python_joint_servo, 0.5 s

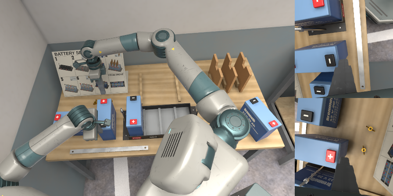R joints 98 18 -103 69 -66 84 -4, 685 -71 195, -18 14 -97, 77 -60 -23, 0. L joints 87 33 -83 128 80 -88 -35, 503 76 196, 18 -14 -97, -76 61 -22, 0. Torso joints 678. Base. Camera 23 132 1072, 44 -33 -84, -67 -74 -6
right.servo_j([1.713, 0.312, -1.801, 1.204, -1.149, 1.462, -0.068])
right.gripper.move(0.000)
left.servo_j([1.517, 0.581, -1.452, 2.230, 1.399, -1.544, -0.603])
left.gripper.move(0.000)
torso.move(0.678)
base.move(0.000, 0.000, 0.000)

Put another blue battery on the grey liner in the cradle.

right.servo_j([1.677, 0.313, -1.839, 1.243, -1.167, 1.391, -0.049])
left.servo_j([1.452, 0.564, -1.495, 2.201, 1.304, -1.511, -0.606])
torso.move(0.677)
